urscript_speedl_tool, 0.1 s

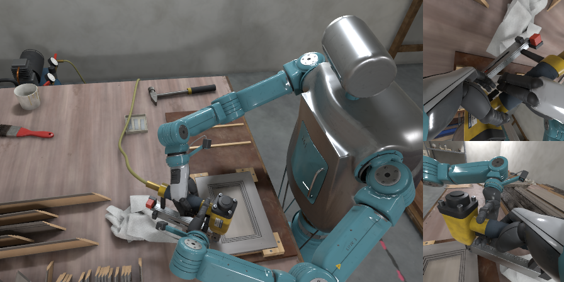R 25 832 570, 53 83 -18, -36 3 -93, 0, tips 13 44 122, 17 53 123, 5 51 121. L 47 822 559, 31 0 95, 3 -100 -1, 66, tips 15 -5 124, 21 -86 125, 4 -86 125. Base. Camera 1784, 5 70 71, 100 -8 0

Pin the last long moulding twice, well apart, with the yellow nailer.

speedl(in_tool([0.000, 0.000, 0.000, 0.00, 0.00, 0.00]), a=5) # right
rq_move(255) # right
set_thumb([0.000, 0.000, 0.000]) # right
set_index([0.000, 0.000, 0.000]) # right
set_middle([0.000, 0.000, 0.000]) # right
speedl(in_tool([-0.003, -0.002, -0.005, 0.00, 0.00, 0.00]), a=5) # left
rq_move(121) # left
set_thumb([0.000, 0.018, -0.005]) # left
set_index([0.000, 0.029, 0.000]) # left
set_middle([0.000, 0.024, 0.000]) # left
set_base([0.000, 0.000, 0.00])
